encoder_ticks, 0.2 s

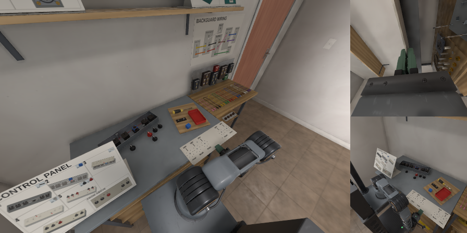R joints 96 76 99 -97 -92 95, 211 -372 0, 100 2 2, 2 0 -100, 3. Torso joints 580. Base. Camera 8 123 751, 59 -39 -71, -54 -84 0
3135,2907,3176,947,1003,3132,3,580,0,0,2048

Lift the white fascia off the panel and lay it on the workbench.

3135,2895,3187,944,1021,3125,22,580,0,0,2048
